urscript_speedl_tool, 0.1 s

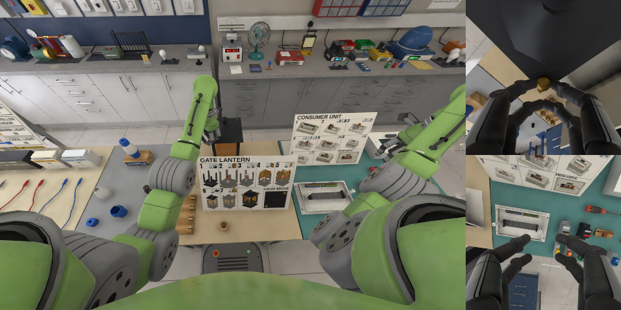R 588 488 323, -1 100 0, 97 0 23, 39, tips 18 -27 147, 18 28 146, -18 28 146, -18 -28 146. L -112 559 456, -7 99 -8, 79 1 -61, 16, tips 18 16 146, 18 -16 146, -18 -5 142, -18 5 142. Base. Head -2 56. Camera 800, 0 83 56, 100 0 0

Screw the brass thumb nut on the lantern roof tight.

speedl(in_tool([0.000, 0.000, 0.000, 0.00, 0.00, 0.00]), a=5) # right
rq_move(175) # right
set_thumb([0.000, 0.000, 0.000]) # right
set_index([0.000, 0.000, 0.000]) # right
set_middle([0.000, 0.000, 0.000]) # right
set_ring([0.000, 0.000, 0.000]) # right
speedl(in_tool([0.007, -0.038, 0.000, 0.23, 0.01, 2.11]), a=5) # left
rq_move(254) # left
set_thumb([0.000, 0.000, 0.000]) # left
set_index([0.000, -0.010, 0.005]) # left
set_middle([0.000, -0.005, 0.010]) # left
set_ring([0.000, 0.005, 0.010]) # left
set_base([0.000, 0.000, 0.00])
set_head([0.00, 0.00])
